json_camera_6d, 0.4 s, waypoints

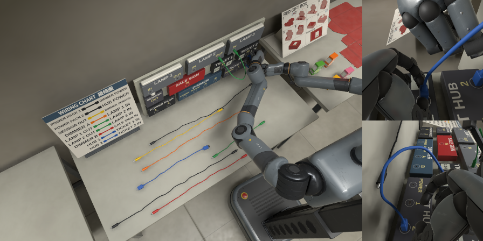R 457 -298 1464, -48 -35 80, -87 30 -39, 15, tips 17 25 107, 26 67 109, 6 44 75, -13 41 67. L 386 -363 1421, -37 -42 83, -80 60 -5, 5, tips 17 -30 107, 25 -58 109, 6 -45 64, -14 -43 56. Base. Camera 1279, 0 -43 -90
{"right": {"position": [0.457, -0.298, 1.464], "rotation": [0.100, 0.886, 0.452, -0.871, 0.298, -0.392], "gripper": 0.015, "thumb": [0.017, 0.025, 0.107], "index": [0.026, 0.067, 0.109], "middle": [0.006, 0.044, 0.075], "ring": [-0.013, 0.041, 0.067]}, "left": {"position": [0.386, -0.363, 1.421], "rotation": [0.477, 0.678, 0.560, -0.795, 0.604, -0.054], "gripper": 0.005, "thumb": [0.017, -0.030, 0.107], "index": [0.025, -0.058, 0.109], "middle": [0.006, -0.045, 0.064], "ring": [-0.014, -0.043, 0.056]}, "base": [0.000, 0.000, 0.000]}

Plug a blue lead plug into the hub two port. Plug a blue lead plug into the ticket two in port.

{"right": {"position": [0.457, -0.298, 1.464], "rotation": [0.100, 0.886, 0.452, -0.871, 0.298, -0.392], "gripper": 0.015, "thumb": [0.017, 0.024, 0.107], "index": [0.025, 0.068, 0.109], "middle": [0.006, 0.044, 0.075], "ring": [-0.013, 0.040, 0.066]}, "left": {"position": [0.383, -0.368, 1.423], "rotation": [0.477, 0.678, 0.560, -0.796, 0.603, -0.053], "gripper": 0.000, "thumb": [0.019, -0.041, 0.102], "index": [0.024, -0.048, 0.102], "middle": [0.006, -0.045, 0.064], "ring": [-0.014, -0.043, 0.056]}, "base": [0.000, 0.000, 0.000]}
